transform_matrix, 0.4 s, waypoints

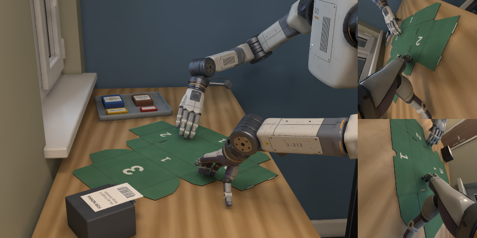R 489 -173 2, 27 -7 -96, 14 99 -3, 96, tips 15 -36 106, 22 129 107, 4 131 108, -13 130 105, -31 125 83. L 454 248 1, 27 6 -96, -14 99 2, 96, tips 15 36 106, 21 -130 107, 4 -130 108, -13 -131 105, -31 -125 83. Base. Camera 620 1270 579, -6 -94 -35, -100 7 0
right matrix: -0.953 0.143 0.267 0.489 0.130 0.989 -0.067 -0.173 -0.274 -0.029 -0.961 0.002; gripper: 0.096; thumb: 0.015 -0.036 0.106; index: 0.022 0.129 0.107; middle: 0.004 0.131 0.108; ring: -0.013 0.130 0.105; little: -0.031 0.125 0.083
left matrix: -0.953 -0.136 0.270 0.454 -0.124 0.990 0.061 0.248 -0.276 0.025 -0.961 0.001; gripper: 0.096; thumb: 0.015 0.036 0.106; index: 0.021 -0.130 0.107; middle: 0.004 -0.130 0.108; ring: -0.013 -0.131 0.105; little: -0.031 -0.125 0.083
base: 0.000 0.000 0.000

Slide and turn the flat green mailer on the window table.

right matrix: -0.960 0.051 0.275 0.438 0.038 0.998 -0.052 -0.162 -0.277 -0.039 -0.960 0.000; thumb: 0.015 -0.036 0.107; index: 0.025 0.125 0.110; middle: 0.004 0.130 0.108; little: -0.030 0.125 0.084
left matrix: -0.961 -0.058 0.271 0.506 -0.044 0.997 0.055 0.255 -0.274 0.041 -0.961 -0.002; thumb: 0.015 0.037 0.106; index: 0.020 -0.122 0.113; little: -0.030 -0.125 0.084
